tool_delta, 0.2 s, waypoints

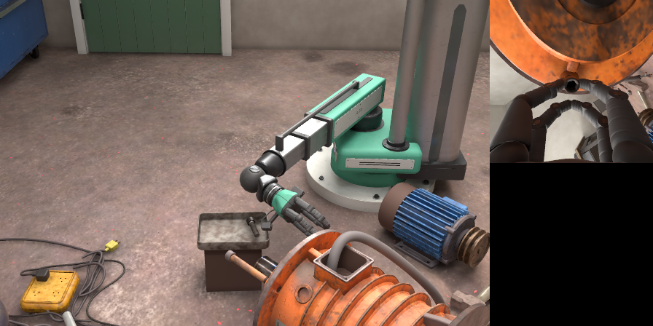R 182 880 1151, 68 16 -72, 32 82 48, 17, tips 19 -16 145, 18 17 146, -18 4 143, -18 -6 143. Camera 1184, 0 51 86, 100 1 0

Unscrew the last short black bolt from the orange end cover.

R502509500496501445485t500521490i500466482m500475484r500526484
